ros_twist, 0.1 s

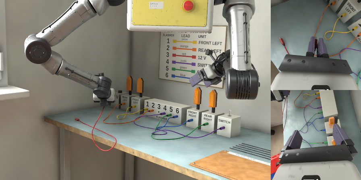R 239 -119 227, 41 68 -61, 80 -59 -12, 94. L 287 327 101, 82 15 -56, 18 -98 0, 11. Base. Camera -1378 -122 456, 97 18 -17, 18 -98 2

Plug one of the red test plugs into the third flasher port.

right_twist: {linear: {x: 0.000, y: 0.000, z: 0.000}, angular: {x: 0.00, y: 0.00, z: 0.00}}
right_gripper: {position: 0.094}
left_twist: {linear: {x: 0.061, y: -0.221, z: -0.007}, angular: {x: -0.02, y: 0.00, z: -0.66}}
left_gripper: {position: 0.000}
cmd_vel: {linear: {x: 0.000, y: 0.000}, angular: {z: 0.00}}
